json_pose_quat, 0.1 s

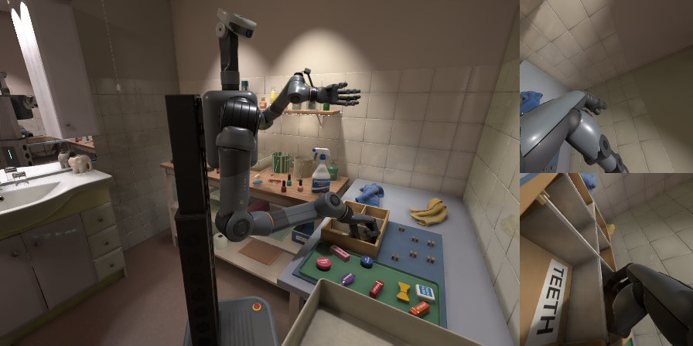R 525 -206 37, 32 -40 -86, 94 27 22, 26, tips 16 17 123, 26 75 125, 6 44 73, -13 40 65. L 532 66 567, 59 -79 14, -79 -54 30, 96, tips 17 13 122, 29 -106 123, 6 -107 125, -18 -107 121. Base. Camera 32 -875 552, 13 94 -32, 99 -14 -1
{"right": {"position": [0.525, -0.206, 0.037], "rotation": [0.258, 0.599, 0.756, -0.061], "gripper": 0.026, "thumb": [0.016, 0.017, 0.123], "index": [0.026, 0.075, 0.125], "middle": [0.006, 0.044, 0.073], "ring": [-0.013, 0.040, 0.065]}, "left": {"position": [0.532, 0.066, 0.567], "rotation": [0.437, 0.625, -0.200, 0.615], "gripper": 0.096, "thumb": [0.017, 0.013, 0.122], "index": [0.029, -0.106, 0.123], "middle": [0.006, -0.107, 0.125], "ring": [-0.018, -0.107, 0.121]}, "base": [0.000, 0.000, 0.000]}

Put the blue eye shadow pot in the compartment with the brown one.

{"right": {"position": [0.525, -0.206, 0.061], "ring": [-0.013, 0.040, 0.064]}, "left": {"position": [0.532, 0.066, 0.568]}}
